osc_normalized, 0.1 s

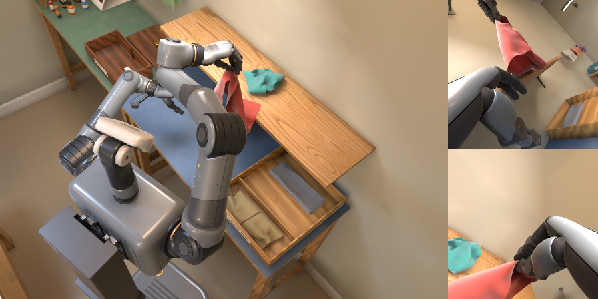R 551 43 1421, 40 -37 -84, 76 -37 53, 0, tips 13 38 124, 24 49 124, 6 51 125, -13 47 121. L 529 223 1110, 27 -72 -64, -23 60 -77, 70, tips 17 -3 123, 27 -89 125, 6 -90 125, -16 -90 121. Base. Camera -198 -447 2259, 48 31 -82, 61 -79 5

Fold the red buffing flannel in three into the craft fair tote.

[0.002, 0.000, 0.002, 0.000, 0.000, 0.000, 1.00, 0.000, 0.000, 0.000, 0.000, 0.000, 0.000, 0.000, 0.000, 0.000, 0.000, 0.000, 0.000, 0.000, 0.000, 0.000, 0.000, 0.000, 0.000, -0.45, 0.000, 0.000, 0.000, 0.000, 0.000, 0.000, 0.000, 0.000, 0.000, 0.000, 0.000, 0.000, 0.000, 0.000, 0.000]
